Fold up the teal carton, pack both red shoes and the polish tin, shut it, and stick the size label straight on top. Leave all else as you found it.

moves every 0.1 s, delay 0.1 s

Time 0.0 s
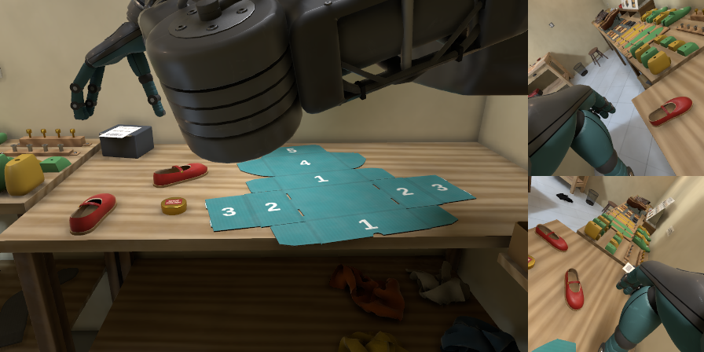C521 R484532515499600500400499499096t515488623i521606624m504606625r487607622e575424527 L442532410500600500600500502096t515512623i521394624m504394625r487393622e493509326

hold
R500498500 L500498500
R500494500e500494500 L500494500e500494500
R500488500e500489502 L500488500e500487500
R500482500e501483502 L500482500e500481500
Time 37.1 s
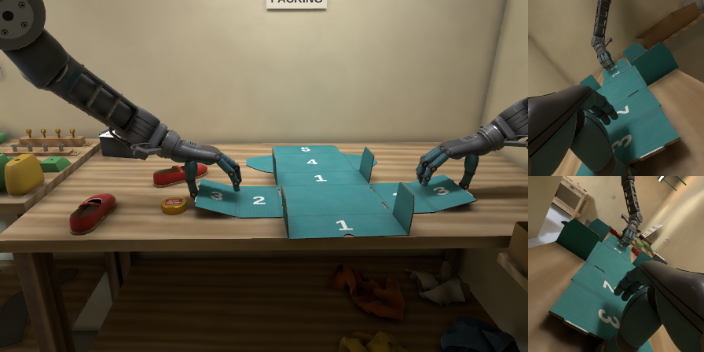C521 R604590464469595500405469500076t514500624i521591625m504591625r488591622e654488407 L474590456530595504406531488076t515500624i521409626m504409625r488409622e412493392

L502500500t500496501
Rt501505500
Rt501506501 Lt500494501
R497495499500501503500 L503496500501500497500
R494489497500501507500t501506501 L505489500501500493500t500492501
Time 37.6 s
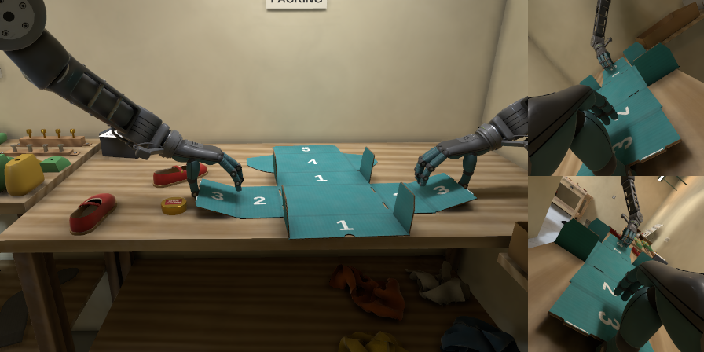C521 R603589464468595500405468501076t515500624i521591625m504591625r488591622e654488406 L474589456531595504406532488077t515501624i521409626m504409625r488409622e412493392

R487485496500500508500t501507501 L512485499501500492500
R480485496499500507500t501508501 L519485500501500493500t500491501
R474487496t501508501 L526486500t501492500e501501500
R471488497500500502500 L529487502500500498500
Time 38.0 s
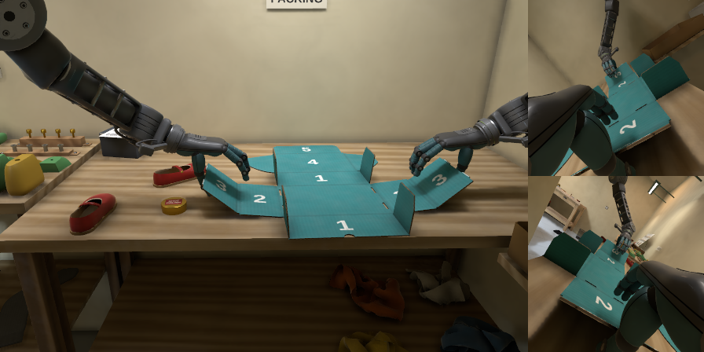C521 R596583463460592500408460501071t515505625i521591625m504591625r488591622e654487404 L481583456540592505409540489070t515494625i521409626m504409625r488409622e412493391

R471486498500500502500e503496499 L528485503
R474482498500500502500t501502500 L526482502500500498500t500499500
R477479499500500503500t501501500 L523479501500500496500t500499500
R478477498500500505500t500503500 L522477501501500495500t500498501
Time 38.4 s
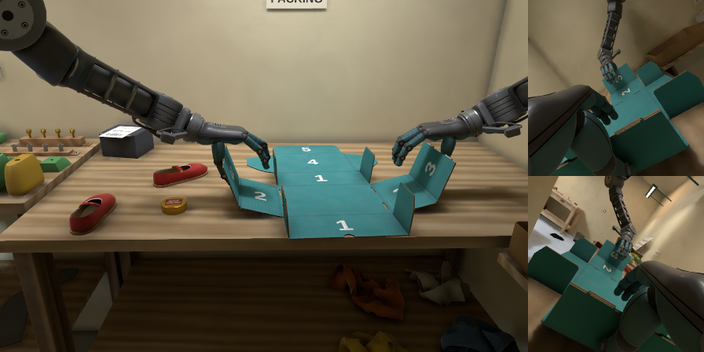C521 R585575462458591500409458501074t516502624i521591625m504591625r488591622e656485404 L492576457542591505410542489073t515497624i521409626m504409625r488409622e412494391

R477478498500501507500 L521477501501500494500
R476479498500501508500 L522479501501500492500
R474482498500500510500 L525482502501500491500
R472485498500500510500t500507501 L527485502501500491500t501497500
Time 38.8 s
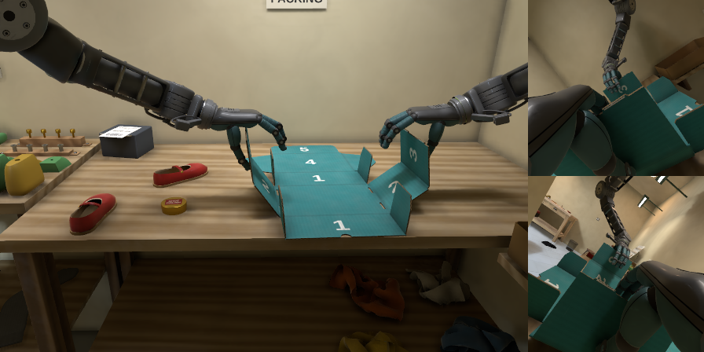C521 R575566462449586500414449501074t515502624i521591625m504591625r488591622e655485402 L502567457551586506415551489072t515496625i521409626m504409625r488409622e414495390

R470490498500500511500 L528488502501500490500
R469494497500500512500e485518497 L528492502502500489500
R470499497500500511500 L527497502502500490500
R474503498500500509500t501500500 L525502501501500492500t500499500
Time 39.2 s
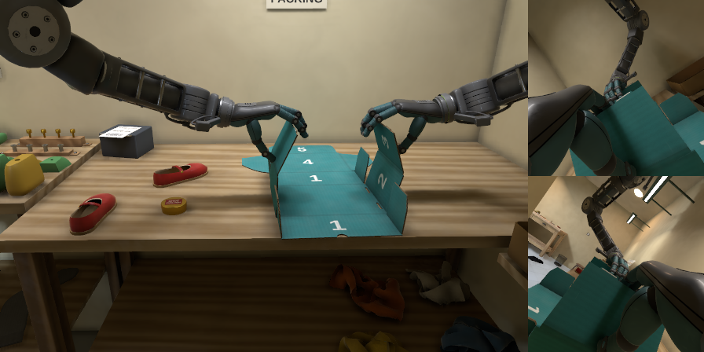C521 R563562461437577501423437501068t515508625i521591625m504591625r488591622e650491401 L515563458563577508423563491071t515496625i521409626m504409625r488409622e422501389

R482503499t501498500 L517503501500500495500
R492502499500500502500 L507502500t500499500
R499502500t501497500 Lt501499500
Rt500496500i500499501
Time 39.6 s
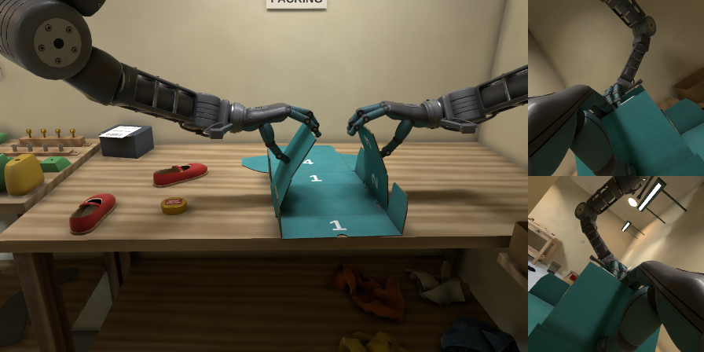C521 R558563461433574501426433501070t515506625i521592625m504591625r488592622e647495400 L519564458566575508426567491073t515497624i521409626m504409625r488409622e426504389

Rt500500499i500498501m500498500 L500500500t501497500i500501500m500502500
R507493500500500499500t500509499i500499500m500488500 L497495500500499501500t500488500i500510500m500512500
R515481501500500496500t500510500i500501500 L492487500500499502500t500488500
R521468503500500489500t500512500m500488500 L487479499500500504500t500488500i500510500m500512500
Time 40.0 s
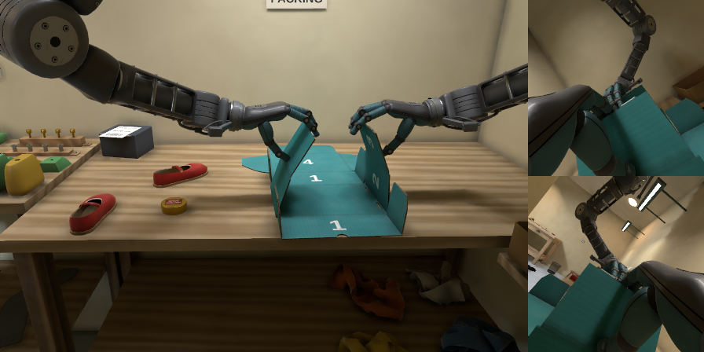C521 R561559461435576500424435501060t515511624i521591625m504581625r488591622e650491400 L518561458565576508425565490056t515489624i521417626m504419625r488409622e424502388

R523458504500500482500t500507500i500494500m500500499r500499500 L483473499499500507500t500496500m500505500e469478503
R504462509500498480500e531459526 L483470499498500511500t500498500i500505500m500504500e462472509
R478476517499495482500t500505500i500491500m500501500e505501528 L485469498497501515500t500498500i500505500m500502500e461470516
R457490525499494485500t500506499i500494500m500497500r500499500e478542526 L489477492497502517500t500497500
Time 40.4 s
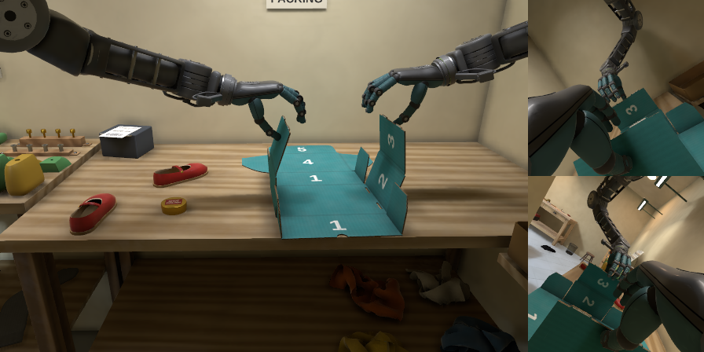C521 R563546464458591498409458499050t515518624i521585626m504580625r488591622e661478409 L511549457552585506415552489045t515484624i521424626m504425625r488409622e409491392

R448499527499494487500t500504499e462559531 L496489484498504518500t500496500
R446504527498494488500t500504499i500496500m500496500r500499500e453559540 L504501475497505517500t501488498i500508498m500504499r500502500
R445505528498494488500t500504500i500496500m500496500r500499500e447551547 L507511470497506517500t502476495i500514497m500508498r500503500
R444504529498494489500t500506500i500496500m500496500r500499500 L508517467497505516500t500501500i500498500m500499500r500515500
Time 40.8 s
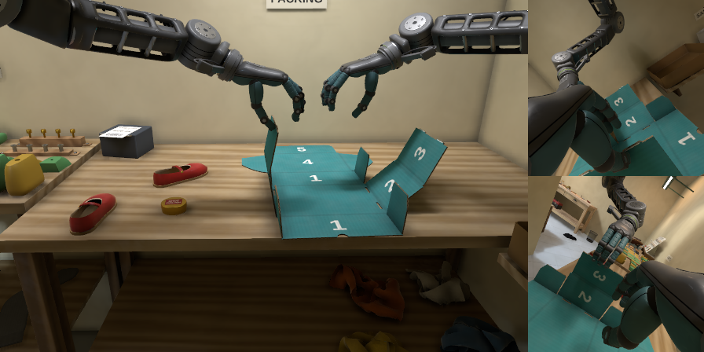C521 R541547476475597493404475491039t515523623i521579626m504575625r488590622e642502425 L510549448528596500404528494025t516472623i521433624m504429624r488410622e406488394

R443505528499493489500t500497501m500501500r500488500 L508521467497504514500t499510502r500514500
R446510526500495489500t501508499i500492499m500497500r500485500 L506522469496503511500t499517502r500511500
R449516523501498488500t500494501i500497500m500500501 L504523471497501508500t500509501
R456526516503501489500r500495500 L503523472497500506500t500502500
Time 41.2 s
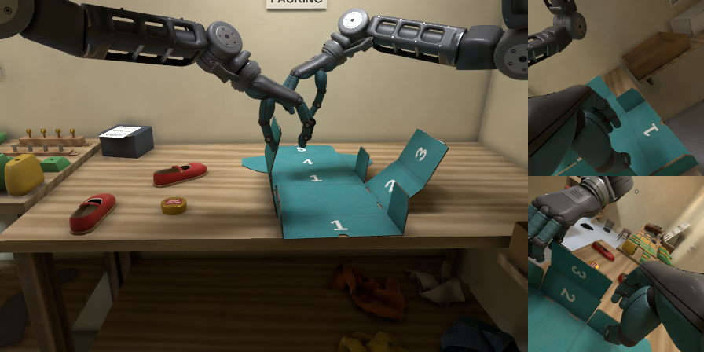C521 R519551488493599490402491485030t516527624i521573625m504573625r488576622e617512446 L511559435511599495401511497042t515483624i521426625m504426625r488425622e412491388

R464535509506505490500m500501500 L502524473497499505500t500498500
R473538505508507491500 L502521477498498505500t500497500
R480534503507506492500 L502517481498498504500
R487523501505504495500 L500511488
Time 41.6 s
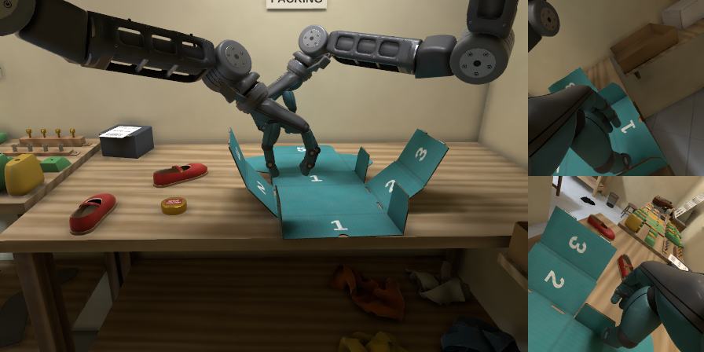C521 R507566491507600498401507492039t515520625i521574626m504574625r488575622e603514449 L512567424504600492400504494040t515481625i521426625m504426625r488425622e416491382

R495510501
R500503500501501500500 L500501499
hold
Rt500502500i500498500m500499500r500499500 Lt500498500i500501500m500501500r500501500
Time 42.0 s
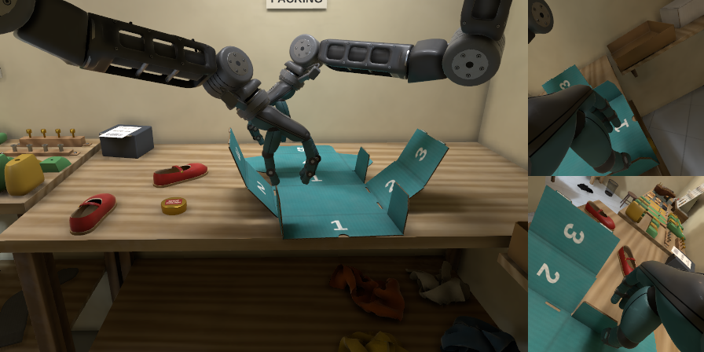C521 R505568491509600500401509494039t515520625i521574626m504574625r488575622e602515449 L512569423504600491400503494040t515481625i521426625m504426625r488425622e416491381

R496504500t500506500i500494500m500495500r500495500 L497506500t500495500i500505500m500505500r500505500e502501498
R491511499500500499500r500495500 L492515500500500501500t500495500r500505500e501501500
R490517499t500506500i500494500m500495500r500495500 L491522500t500495500i500505500m500505500r500505500
R493521500t500505500i500494500m500495500r500495500 L494525500500500501500t500495500i500505500m500505500r500505500
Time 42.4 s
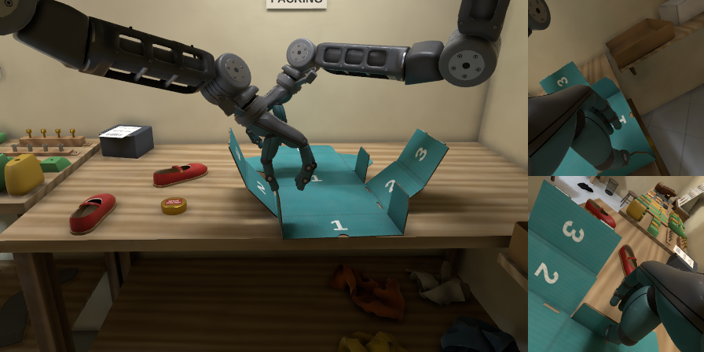C521 R503572491509600500401509494027t515526625i521568626m504569625r488569622e598515449 L509574423503600491400502494030t515476625i521431625m504431625r488430622e416491382

R498524500t500505500i500494500m500495500r500495500 L499525500t500495500i500505500m500505500r500505500
R500525499t500505500i500494500m500495500r500495500 L501525499t500495500i500505500m500505500r500505500
R500519499t500505500i500494500m500495500r500495500 L500518499t500495500i500505500m500505500r500505500
Rt500505500i500494500m500495500r500495500 L499508500t500495500i500505500m500505500r500505500
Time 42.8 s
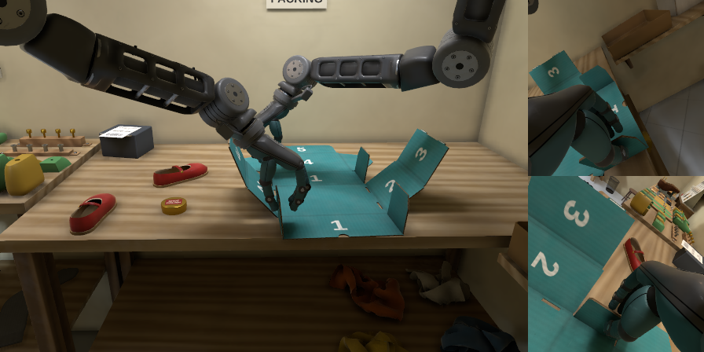C521 R502582491509600500401509494014t516532625i521560626m504562625r488563622e596516448 L509584423503600491400502494018t515470625i521437625m504437625r488437622e418495384

Rt499505500i500494500m500495500r500495500 Lt500495500i500505500m500505500r500505500
Rt499505500i500494500m500495500r500495500 L500500500t500495500i500505500m500505500r500505500
Rt500506500i500494500m500495500r500495500 Lt500494500i500505500m500505500r500505500
Rt500506500m500495500r500495500 Lt500494500i500506500m500505500r500505500
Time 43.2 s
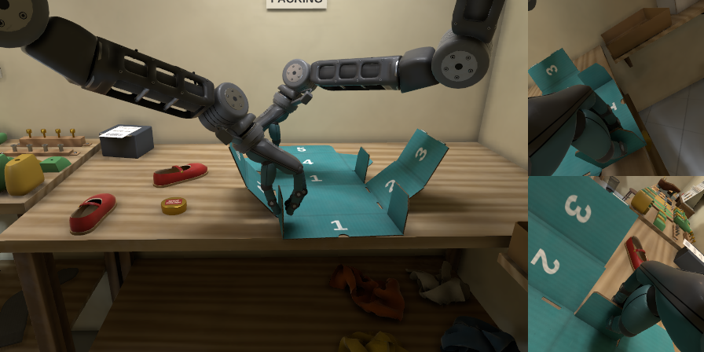C521 R502582491509600500401509494002t515537625i521554626m504556625r488557622e596516448 L509584423503600491400502494006t515464625i521443626m504443625r488443622e418495384

Rt500501499m500495500r500494500 Lt500494500i500506500m500505500r500506500
Rt501510497i499492497m500499499r500492500 Li500504500m500503500r500506500
Rt502523490i499485494m500496497 Lt501485494i499507496m500503498r500504499
Rt504536483i498480491m500494496r501495498 L500500500t503472486i499513493m500505496r501505498
